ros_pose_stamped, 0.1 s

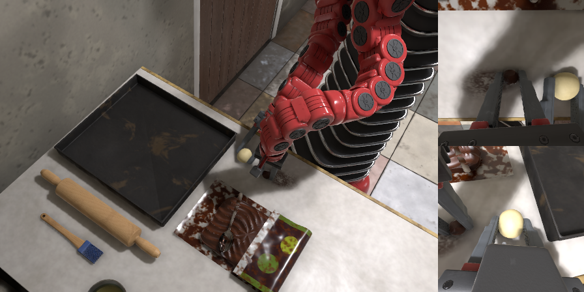R 447 297 18, 60 35 -72, 50 -87 0, 39. L 399 369 14, -6 -7 -100, 77 -64 0, 25. Camera 699 935 1083, -14 -53 -83, -98 18 5
right_pose: {position: {x: 0.4475, y: 0.2974, z: 0.0175}, orientation: {x: -0.895, y: -0.239, z: -0.363, w: 0.097}}
right_gripper: {position: 0.0386}
left_pose: {position: {x: 0.3993, y: 0.3687, z: 0.0135}, orientation: {x: 0.905, y: 0.422, z: -0.041, w: 0.018}}
left_gripper: {position: 0.0247}

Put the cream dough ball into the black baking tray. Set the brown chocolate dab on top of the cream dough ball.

right_pose: {position: {x: 0.4478, y: 0.2975, z: 0.0171}, orientation: {x: -0.895, y: -0.239, z: -0.363, w: 0.097}}
right_gripper: {position: 0.0380}
left_pose: {position: {x: 0.3995, y: 0.3688, z: 0.0131}, orientation: {x: 0.905, y: 0.422, z: -0.041, w: 0.018}}
left_gripper: {position: 0.0236}
